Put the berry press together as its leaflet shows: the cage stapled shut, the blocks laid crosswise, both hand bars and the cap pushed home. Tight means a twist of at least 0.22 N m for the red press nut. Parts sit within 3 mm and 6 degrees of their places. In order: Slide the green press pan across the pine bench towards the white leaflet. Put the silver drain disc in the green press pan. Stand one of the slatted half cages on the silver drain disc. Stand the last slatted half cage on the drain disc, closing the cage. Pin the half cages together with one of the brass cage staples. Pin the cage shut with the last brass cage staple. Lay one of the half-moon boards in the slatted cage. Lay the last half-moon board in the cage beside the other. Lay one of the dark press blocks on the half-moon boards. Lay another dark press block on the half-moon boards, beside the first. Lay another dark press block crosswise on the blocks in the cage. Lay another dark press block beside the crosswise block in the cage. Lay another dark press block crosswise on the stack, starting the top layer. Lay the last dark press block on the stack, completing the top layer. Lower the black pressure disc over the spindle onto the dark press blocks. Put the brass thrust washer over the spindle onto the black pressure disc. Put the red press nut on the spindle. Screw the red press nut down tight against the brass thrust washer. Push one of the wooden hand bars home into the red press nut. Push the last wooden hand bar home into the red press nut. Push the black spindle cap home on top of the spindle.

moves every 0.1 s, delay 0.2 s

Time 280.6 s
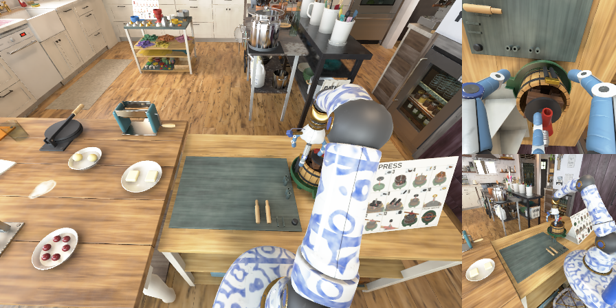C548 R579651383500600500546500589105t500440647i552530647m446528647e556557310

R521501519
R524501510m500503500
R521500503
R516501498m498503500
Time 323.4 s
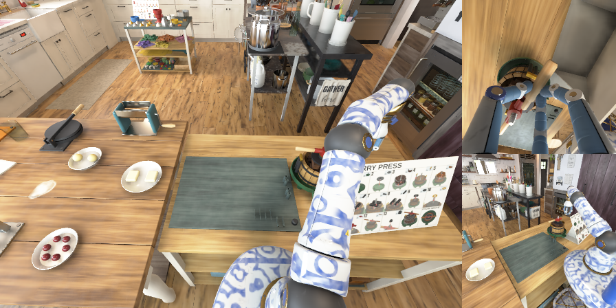C548 R629644379500600499482499402008t500480646i506506642m496506643e568581325

R500511499
R500506500
R500503500
R500501500
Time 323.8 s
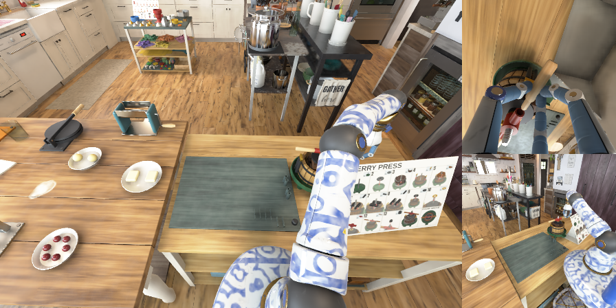C548 R629651379500600499482499402008t500480646i506506642m496506643e567584327

hold
hold
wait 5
R494499500500502501500
R488499501501504502500
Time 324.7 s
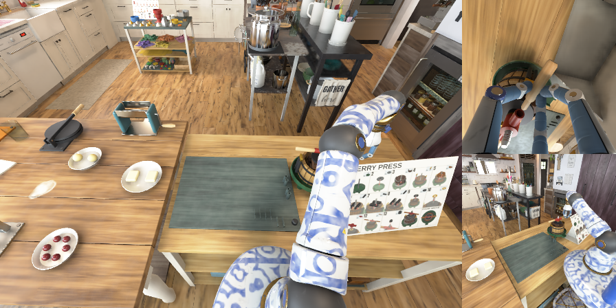C548 R629652379500600499482499402008t500480646i506506642m496506643e567584327

R488500502
R490500502
hold
R498499500
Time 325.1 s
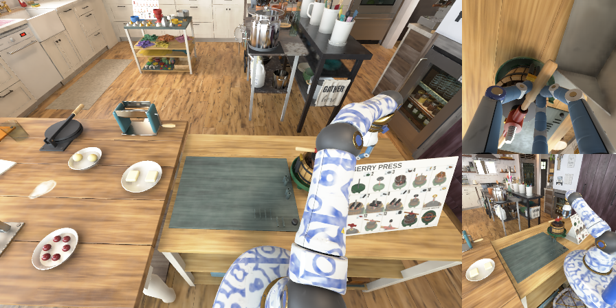C548 R625652380499600500479500402008t500480646i506506642m496506643e564582327

hold
hold
R494500501
R489500502
R488499502
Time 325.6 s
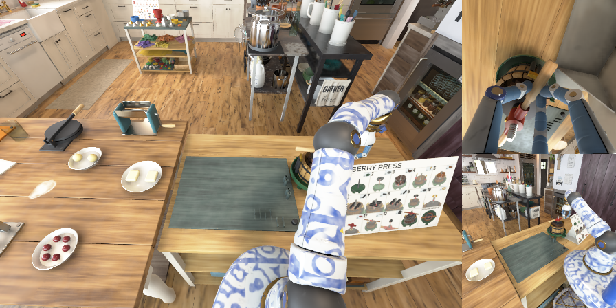C548 R624652380499600500479500402008t500480646i506507642m496506643e563582327

R490499501
R492499501
R494499501
Ri474482477
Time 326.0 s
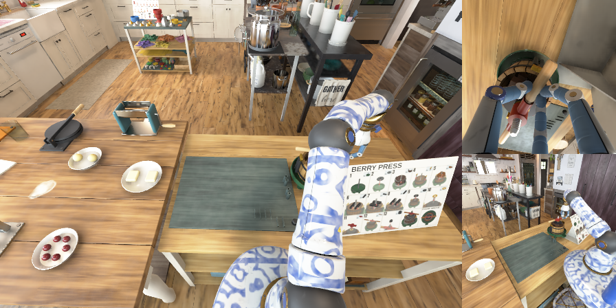C548 R619652381499600500479500402008t500480646i506507642m496506643e559580327

R497500501
hold
hold
R498500500
